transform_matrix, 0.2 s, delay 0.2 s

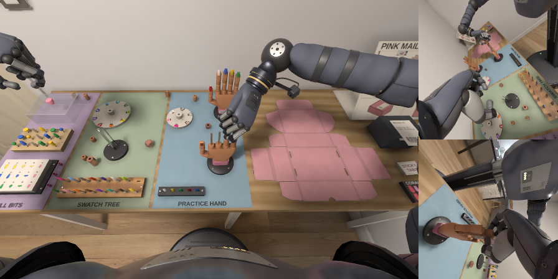R 415 -43 198, 6 59 -81, -99 14 3, 5, tips 17 32 106, 18 62 108, 7 44 68, -10 41 60, -21 40 55. L 440 409 324, 0 0 -100, -9 100 0, 14, tips 17 -26 106, 17 -68 108, 7 -44 74, -10 -40 66, -21 -39 60. Base. Head 0 56. Camera 121 0 589, 56 0 -83, 0 -100 0
right matrix: -0.130 -0.990 0.061 0.415 -0.797 0.140 0.588 -0.043 -0.590 0.028 -0.807 0.198; gripper: 0.005; thumb: 0.017 0.032 0.106; index: 0.018 0.062 0.108; middle: 0.007 0.044 0.068; ring: -0.010 0.041 0.060; little: -0.021 0.040 0.055
left matrix: -0.996 -0.088 0.004 0.440 -0.088 0.996 -0.002 0.409 -0.004 -0.003 -1.000 0.324; gripper: 0.014; thumb: 0.017 -0.026 0.106; index: 0.017 -0.068 0.108; middle: 0.007 -0.044 0.074; ring: -0.010 -0.040 0.066; little: -0.021 -0.039 0.060
base: 0.000 0.000 0.000
head: -0.002 0.978

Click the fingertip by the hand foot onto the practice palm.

right matrix: -0.127 -0.990 0.061 0.415 -0.797 0.139 0.588 -0.043 -0.590 0.026 -0.807 0.194; gripper: 0.002; thumb: 0.018 0.035 0.105; index: 0.019 0.059 0.107; ring: -0.010 0.040 0.060
left matrix: -0.996 -0.088 0.004 0.440 -0.088 0.996 -0.002 0.409 -0.004 -0.003 -1.000 0.323; gripper: 0.015; thumb: 0.017 -0.027 0.106
